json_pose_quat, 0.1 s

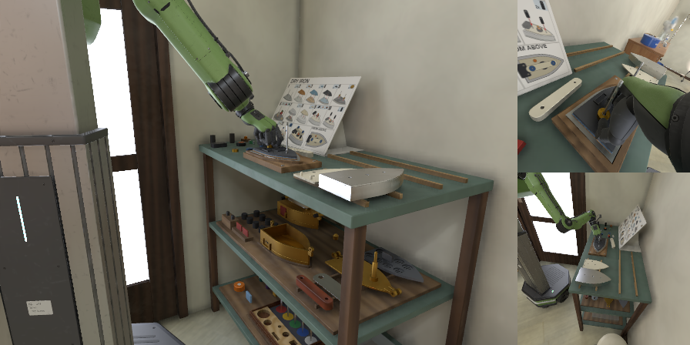R 337 -502 837, 19 -22 -96, -69 -72 2, 10, tips 16 29 107, 18 63 107, 7 44 67, -10 41 59. Base. Camera -768 -403 1050, 96 -5 -26, -6 -100 -1
{"arm": {"position": [0.337, -0.502, 0.837], "rotation": [0.064, 0.918, -0.367, 0.131], "gripper": 0.010, "thumb": [0.016, 0.029, 0.107], "index": [0.018, 0.063, 0.107], "middle": [0.007, 0.044, 0.067], "ring": [-0.010, 0.041, 0.059]}, "base": [0.000, 0.000, 0.000]}

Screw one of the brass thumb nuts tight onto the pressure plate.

{"arm": {"position": [0.338, -0.505, 0.837], "rotation": [0.071, 0.900, -0.410, 0.128], "gripper": 0.011, "thumb": [0.016, 0.027, 0.107], "index": [0.018, 0.064, 0.107], "middle": [0.007, 0.044, 0.068], "ring": [-0.010, 0.040, 0.061]}}
